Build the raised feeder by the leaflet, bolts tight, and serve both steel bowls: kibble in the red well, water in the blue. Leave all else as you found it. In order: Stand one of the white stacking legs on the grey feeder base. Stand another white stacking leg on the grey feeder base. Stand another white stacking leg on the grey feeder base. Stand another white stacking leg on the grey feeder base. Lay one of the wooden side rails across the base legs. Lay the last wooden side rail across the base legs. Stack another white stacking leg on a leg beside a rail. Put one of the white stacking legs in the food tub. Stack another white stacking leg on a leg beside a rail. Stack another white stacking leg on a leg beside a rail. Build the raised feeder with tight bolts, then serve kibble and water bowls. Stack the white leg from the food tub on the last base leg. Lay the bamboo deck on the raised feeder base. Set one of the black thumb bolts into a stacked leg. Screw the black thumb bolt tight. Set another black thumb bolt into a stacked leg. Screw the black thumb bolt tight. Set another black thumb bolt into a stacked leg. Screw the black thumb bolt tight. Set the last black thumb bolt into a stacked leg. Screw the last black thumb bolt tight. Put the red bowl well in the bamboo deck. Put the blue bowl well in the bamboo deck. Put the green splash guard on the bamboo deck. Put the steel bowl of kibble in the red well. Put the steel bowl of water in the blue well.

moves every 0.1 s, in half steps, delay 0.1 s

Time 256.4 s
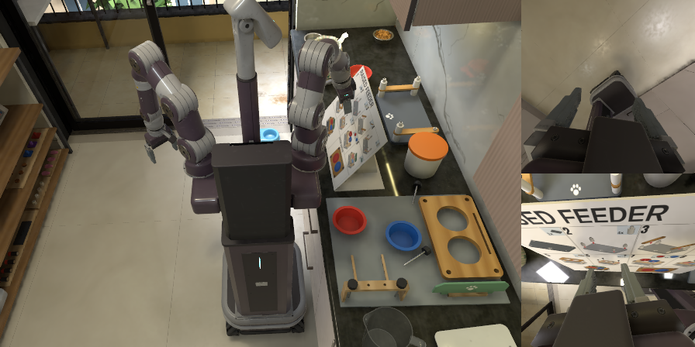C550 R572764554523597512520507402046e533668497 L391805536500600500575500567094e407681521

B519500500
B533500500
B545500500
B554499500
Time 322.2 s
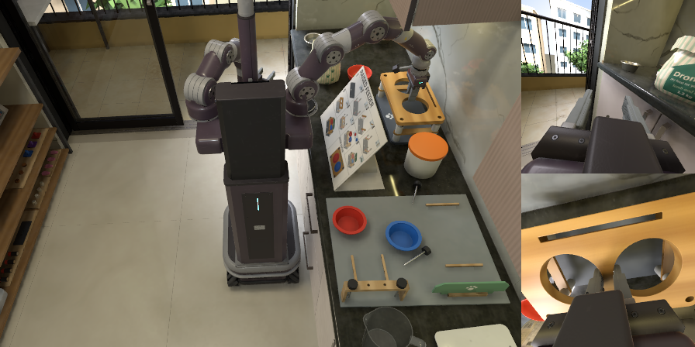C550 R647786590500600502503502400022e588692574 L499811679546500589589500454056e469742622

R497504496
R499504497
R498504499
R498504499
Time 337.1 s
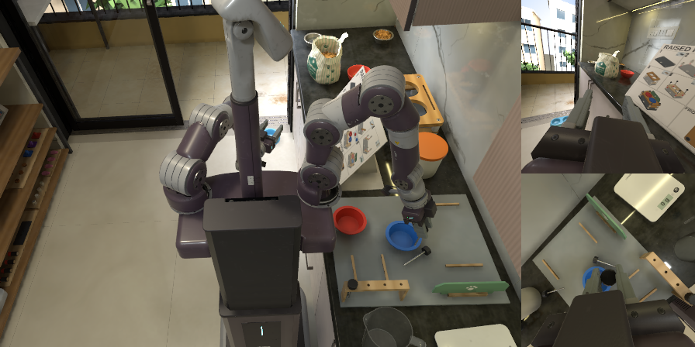C550 R611759413539591485451507413028e560643427 L504783553547500588588500453056e474714496

R555482608503454499500
R555482610503456499500
R556484610503458499500
R556484610501460498500
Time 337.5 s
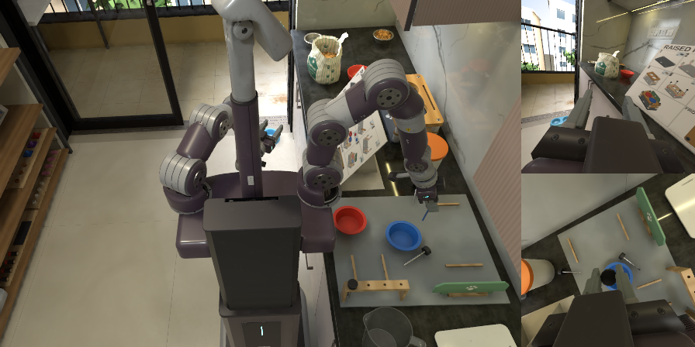C550 R622757435542591499481508402028e563643434 L503783553547500588588500453056e474714496

R555482610499464497500
R552480606499468497500
R544484589498474499500
R534488573498480499500
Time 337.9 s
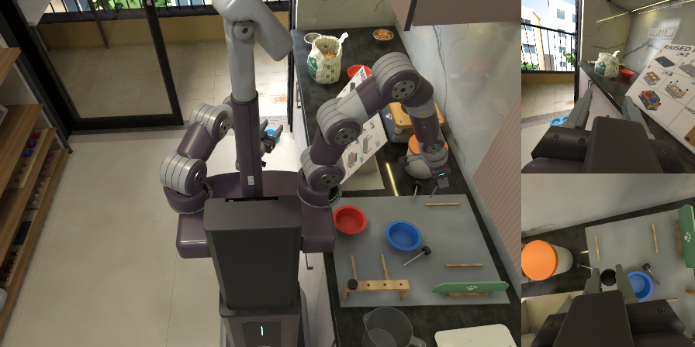C550 R633754455542590509506507400028e570644441 L504783553547500588588500453056e474714496

R526490563499484497500
R528490564499484497500
R539488578499480497500
R547488593498476499500
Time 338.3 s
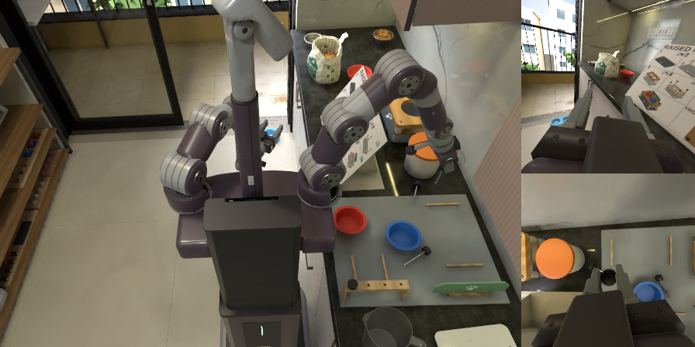C550 R640753469541590513518505402028e574646447 L503783553547500588588500453056e473714496

R551488599496474498500
R551488599497476496500
R549486598497478496500
R545486587497482496500
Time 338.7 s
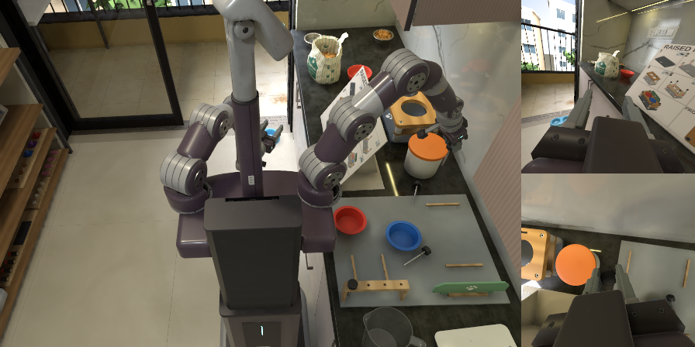C550 R651751490539591517535502406028e580651455 L504783553547500588588500453056e474714496

R534488564497486496500
R521492541500490496500
R509494518
hold
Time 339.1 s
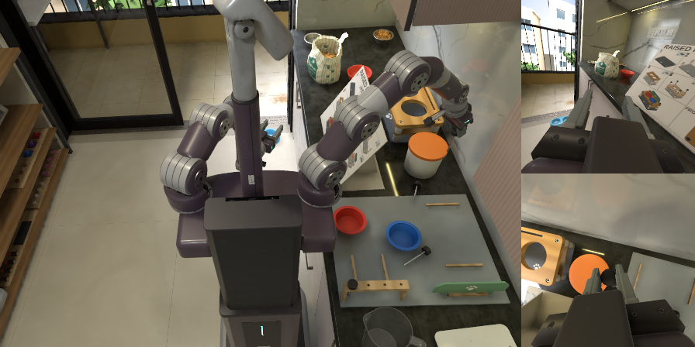C550 R657750502539590519544500410028e584657462 L504783553547500588588500453056e473714496

hold
hold
hold
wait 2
R499498497
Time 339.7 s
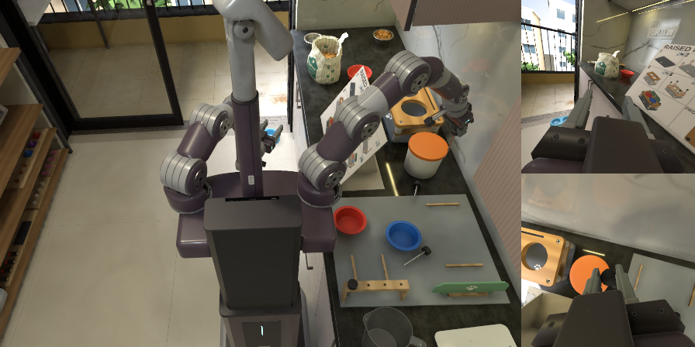C550 R658749503539590519544500410028e584658463 L503783553547500588588500453056e473714496

hold
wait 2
B506500500
B518500501
B533500501
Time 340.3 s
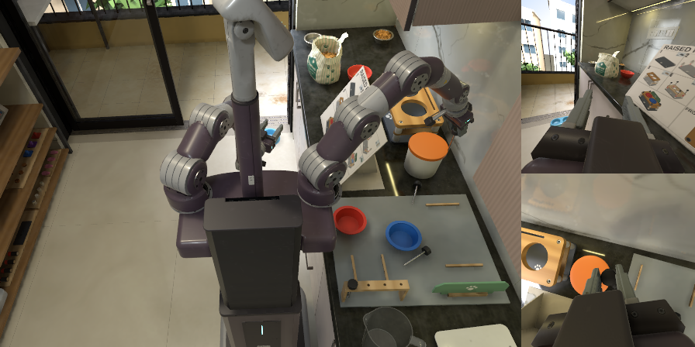C550 R658749503539590519544500410028e584658463 L503783554547500588588501453056e473714497

B544500501
B547500502
B542500502
B531500501
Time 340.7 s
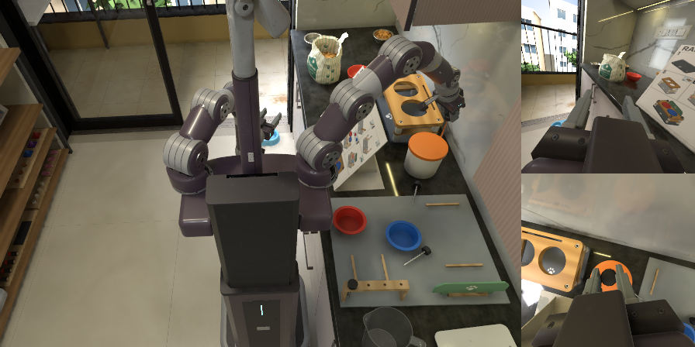C550 R657750524539590519544500410028e584658480 L502784574546501589589500454056e473715513

B515500500
hold
R498494486502500501500
R497496496
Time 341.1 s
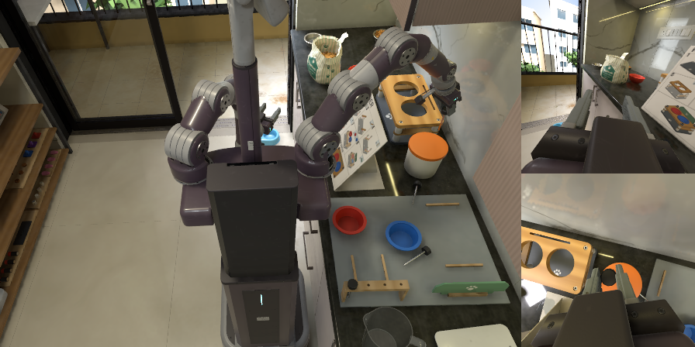C550 R656749528539590519544500410028e583657488 L502783578546500589589500454056e473714521

hold
hold
hold
hold
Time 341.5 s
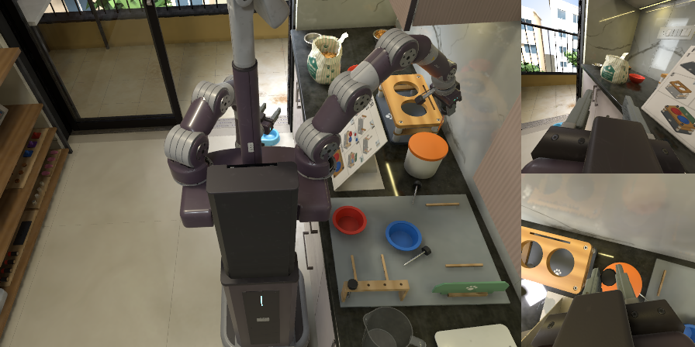C550 R656750529539590519544500410028e584658488 L502783579546500589589500454056e472715521

hold
R505502513500496500500
R513508537500492500500
R526516566501488498500
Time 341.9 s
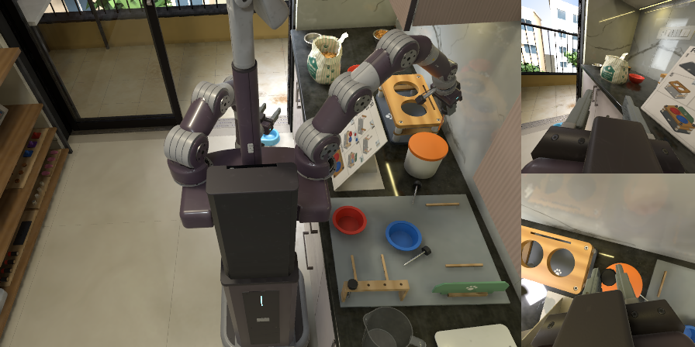C550 R657750531538590520546500411028e584659489 L502783578546500589589500454056e472714521

R536522583501486498500
R539524590499484497500 L498498499
R537522586501484498500
R527516564502488496500
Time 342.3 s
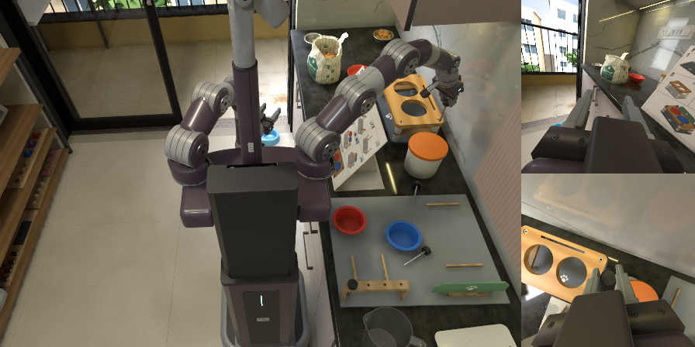C550 R665755548536591522555499416028e590672498 L502783579546500589589500454056e472714521

R516508541504492497500
R507500519
hold
hold
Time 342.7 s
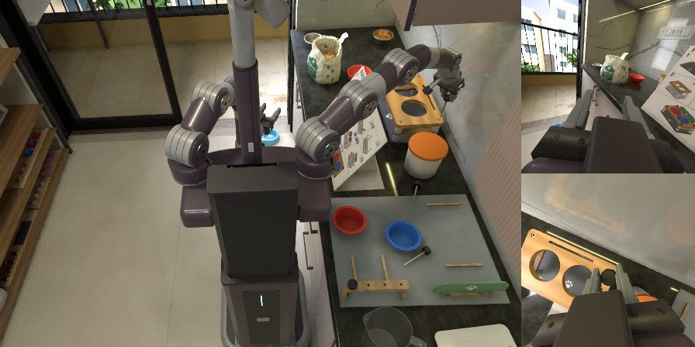C550 R668758556535590525559500419028e594683503 L502783579546500589589500454056e472714521

hold
R496508498499500502500
R496520500
R497524501
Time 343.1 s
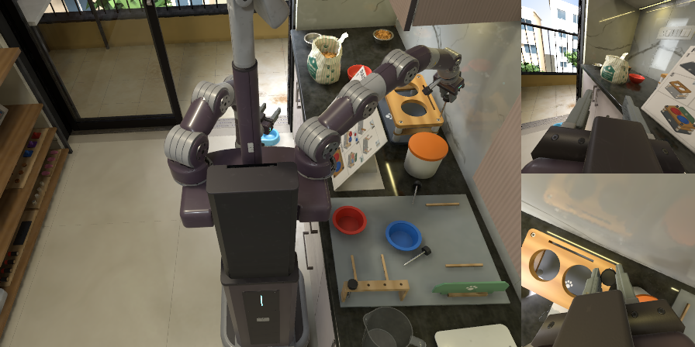C550 R668759556535590525559500419028e594683503 L502783579546500589589500454056e472714521

R498522499502500501500
R496522498
R497526496
R497530496
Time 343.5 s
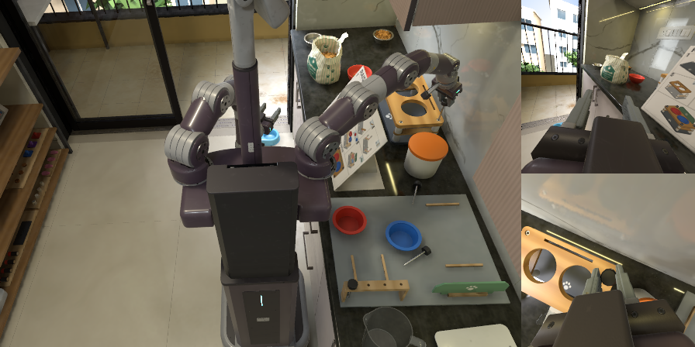C550 R668765557534590526559501419028e595687504 L502783579546500589589500454056e472714521

R497534496
R496536498
R496536498
R497534496
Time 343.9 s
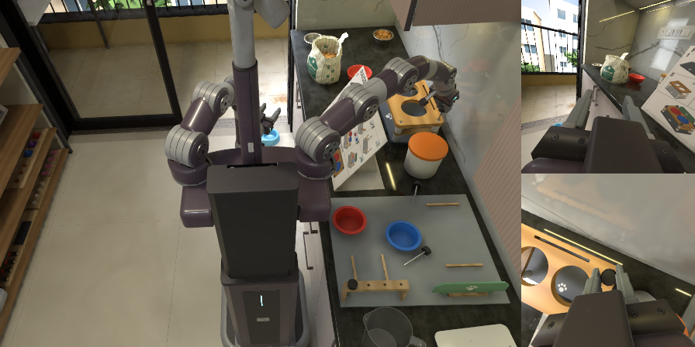C550 R668773557534591525559501419028e596691504 L502783579546500589589500454056e472714521

R497534496
R497528496
R496524498
R496518498
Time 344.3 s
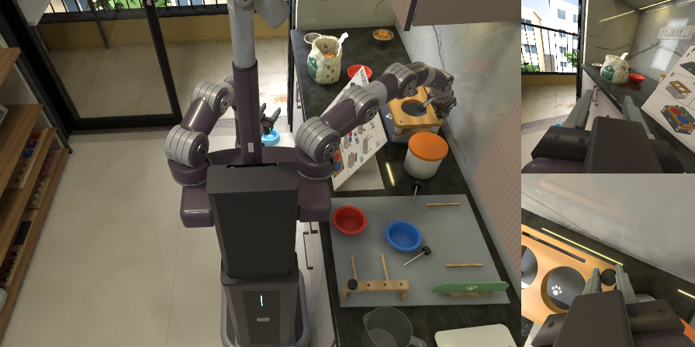C550 R668780557534591525559501419028e597697505 L502783579546500589589500454056e472714521

R497514496
R497506496
hold
hold
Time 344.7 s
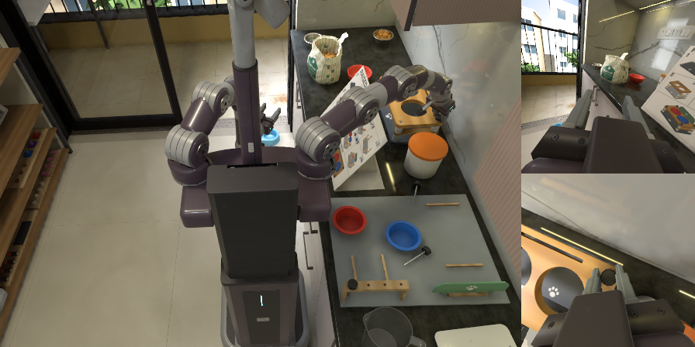C550 R668783556534591525559501419028e597699505 L502783579546500589589500454056e472714521

hold
L494498499
L478500509495496502500
L447504528486488507500
L407506542476478513500
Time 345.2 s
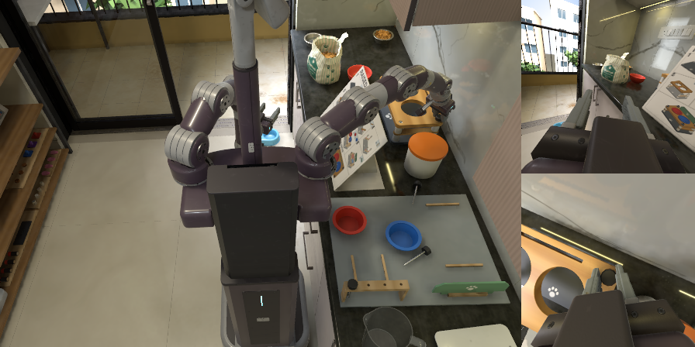C550 R668783556534591525559501419028e597699505 L500783579545502589589500455056e471714522

L363512546464470516500
L324514536454462518500
L286514511444456515500
L261510472436450514500
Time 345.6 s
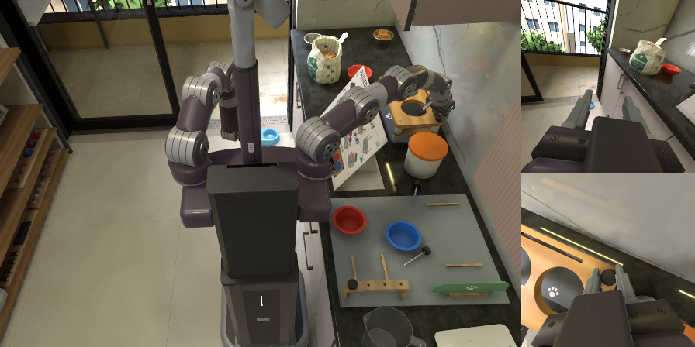C550 R668783556534591525559501419028e597699505 L474786588525528593596501473056e457701527

L253504429429446509500
L263492389428444501500
L285480356432444494500e389388427
L319470327434444489500e407398407
